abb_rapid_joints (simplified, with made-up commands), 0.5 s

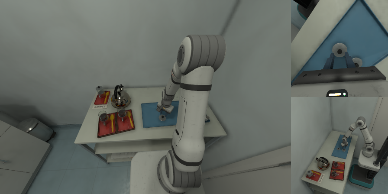R joints 4 25 132 0 23 -143, 439 -25 908, 0 0 -100, 65 76 0, 34. Torso joints 539. Base. Camera 5 145 1571, 69 -4 -72, -6 -100 0
MoveAbsJ [3.9,24.5,132.4,0.3,23.1,-143.4], v10, fine, tool0;
g_MoveTo 34.0;
Set_torso [539.0];
Set_base [0.0,0.0,0.0];

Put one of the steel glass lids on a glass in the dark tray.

MoveAbsJ [3.8,25.4,132.4,-0.4,22.2,-142.8], v20, fine, tool0;
Set_base [0.1,0.0,0.0];
